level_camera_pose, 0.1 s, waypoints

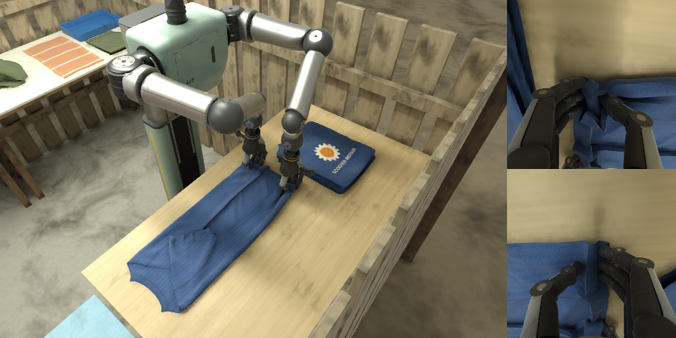R -20 1035 1025, 0 100 1, 64 -1 77, 23, tips 0 -22 145, 23 20 146, 0 19 147, -23 19 147. L 121 1035 904, 2 100 1, -64 2 -77, 25, tips 0 21 144, 23 -18 147, 0 -21 146, -23 -19 147. Base. Camera 1056, -1 72 69, 100 2 0
R495759506500600501564499577023t500500500i500500500m500500500r500500500 L530759476502600501436502423025t500500500i500500500m500500500r500500500 B500500500

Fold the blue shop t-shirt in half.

R494759505500600501564499577012t500506500i500495500m500494500r500494500 L530760475502600501436502423016t500496501i500507500m500505501r500506500
